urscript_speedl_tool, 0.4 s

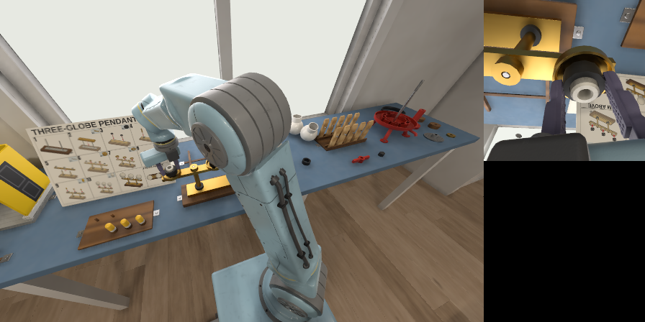R -227 397 391, 0 100 0, -80 0 -59, 37. Base. Camera 1429, 0 69 72, 100 0 0

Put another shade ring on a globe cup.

speedl(in_tool([0.000, -0.001, 0.000, 0.00, 0.00, 0.00]), a=5)
rq_move(86)
set_base([0.000, 0.000, 0.000])
